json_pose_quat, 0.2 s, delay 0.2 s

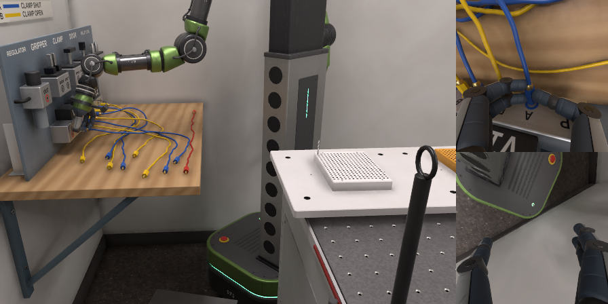R 5 -217 624, 37 16 -92, 78 48 40, 126, tips 0 -75 146, 12 74 147, -12 74 147. L 296 676 908, 33 -3 -94, -57 79 -23, 4, tips 0 9 125, 12 -13 131, -12 -13 131. Base. Camera -997 1222 1346, 66 -65 -37, -70 -71 -1
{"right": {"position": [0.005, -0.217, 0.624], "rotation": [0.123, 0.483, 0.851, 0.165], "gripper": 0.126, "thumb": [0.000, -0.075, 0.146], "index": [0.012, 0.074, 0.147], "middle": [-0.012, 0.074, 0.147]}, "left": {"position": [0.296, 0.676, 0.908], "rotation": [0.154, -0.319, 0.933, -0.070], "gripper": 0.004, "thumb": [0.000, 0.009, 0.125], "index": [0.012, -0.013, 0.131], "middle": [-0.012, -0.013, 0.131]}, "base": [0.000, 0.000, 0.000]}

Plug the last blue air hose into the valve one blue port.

{"right": {"rotation": [0.123, 0.483, 0.851, 0.164]}, "left": {"position": [0.305, 0.687, 0.911], "rotation": [0.156, -0.319, 0.932, -0.069], "gripper": 0.000, "thumb": [0.000, -0.006, 0.115], "index": [0.012, 0.002, 0.121], "middle": [-0.012, 0.003, 0.121]}}
